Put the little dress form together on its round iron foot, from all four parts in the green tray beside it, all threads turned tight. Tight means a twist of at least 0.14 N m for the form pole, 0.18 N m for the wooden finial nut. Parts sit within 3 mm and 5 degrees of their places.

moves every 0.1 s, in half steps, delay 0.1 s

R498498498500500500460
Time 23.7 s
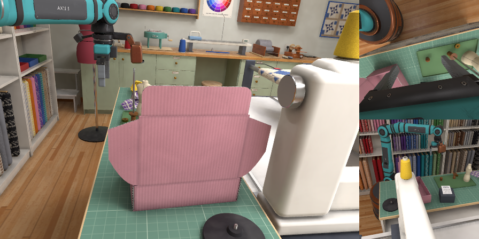C522 R436562477500600500485500599110

R500494504500500500460
R503490512502500500460
R510484529508502498464
R517478547514502493500
R524472565524504491500
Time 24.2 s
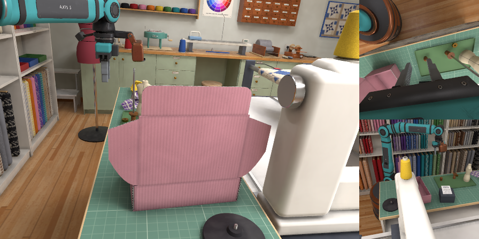C522 R437560481501600502485498599040

R528468577531504488500
R533464586533504488500
R536460598531506488500
R538460604518506495500
R538462606502508502500
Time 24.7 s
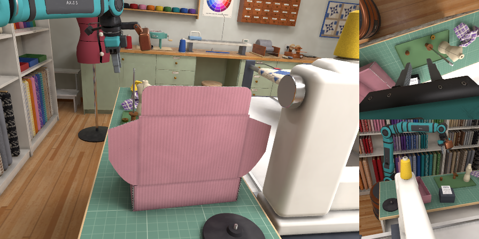C522 R444553500509597522488479597040

R536468596484508507500
R531476582473506512500
R524484569469504514500
R522494561471504512500
R517504547478502509500
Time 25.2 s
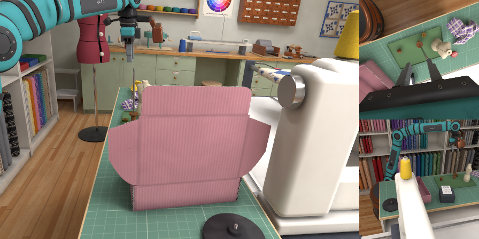C522 R452548519503600508493492599040

R510512531486502505500
R505512514
hold
hold
hold
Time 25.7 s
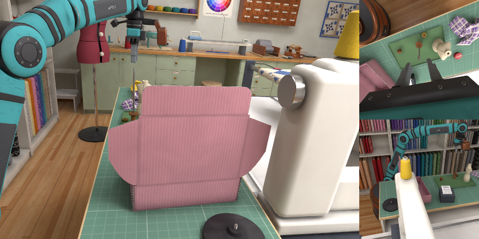C522 R454550525500600500495500600040

hold
hold
R498494496
R496494494
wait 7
R498506498
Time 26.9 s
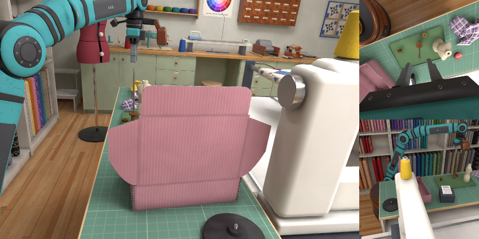C522 R454550525500600500495500600040

R498516498
R498534498
R500548498
R500554498
R500554498
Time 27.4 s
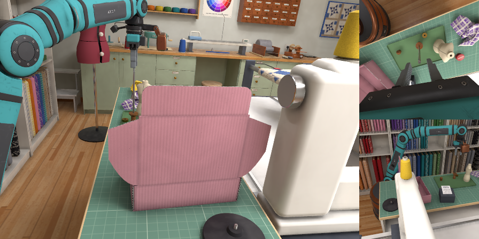C522 R454557525500600500495500600040

R498542498
R498530498
R498516498
R498506498
hold
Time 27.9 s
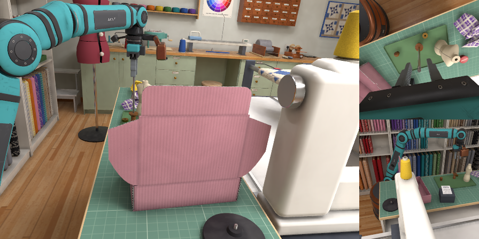C522 R454565525500600500495500600040

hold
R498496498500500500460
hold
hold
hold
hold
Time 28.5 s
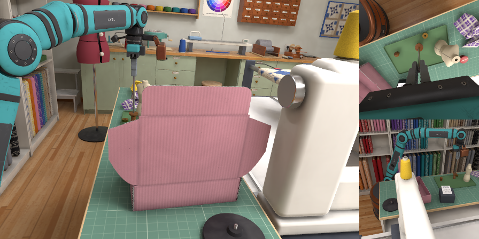C522 R454565525500600500495500600007

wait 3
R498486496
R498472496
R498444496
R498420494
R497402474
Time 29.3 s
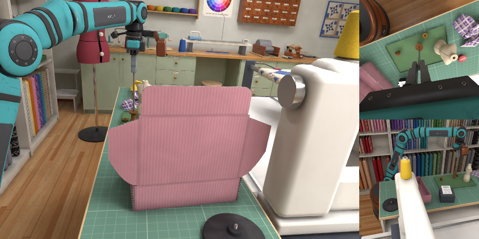C522 R453559525500600500495500600008

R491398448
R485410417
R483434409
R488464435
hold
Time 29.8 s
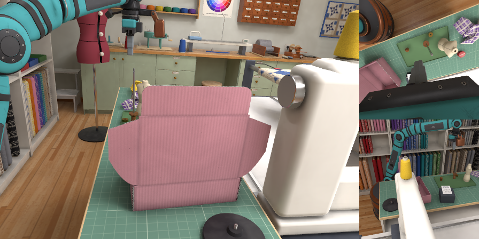C522 R451541512500600500495500600000

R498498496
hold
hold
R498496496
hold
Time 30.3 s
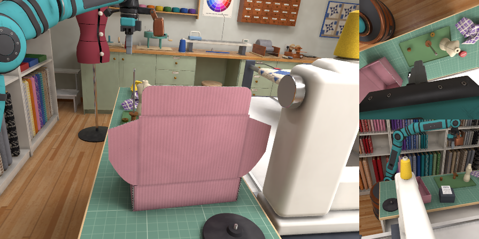C522 R451540510500600500495500600000

hold
R500502506500500500540
R501506516
R504518534
R507530550
R510544564
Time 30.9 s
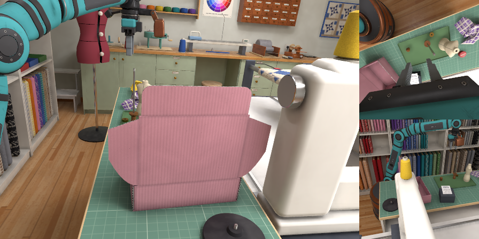C522 R452542513500600500495500600040

R510556566
R507566550
R501570526
R500564506
R498556498
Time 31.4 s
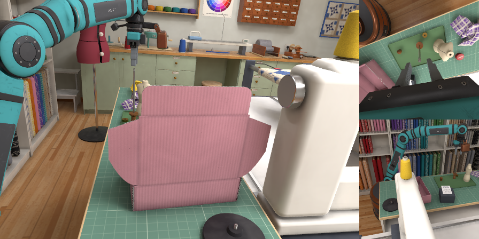C522 R454555525500600499495501600040

R498544498
R498532498
R498516498
hold
hold
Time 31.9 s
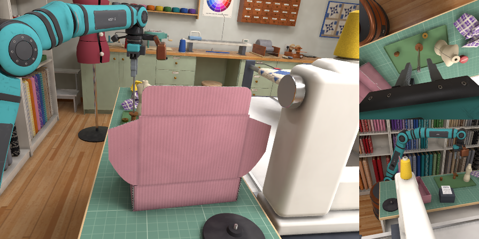C522 R454565525500600500495500600040

hold
R500496498500500500460
hold
hold
hold
hold
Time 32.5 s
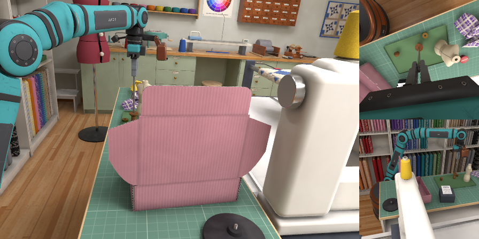C522 R454565525500600500495500600008

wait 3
R498486498
R498472498
R498444496
R498422492
R494402472
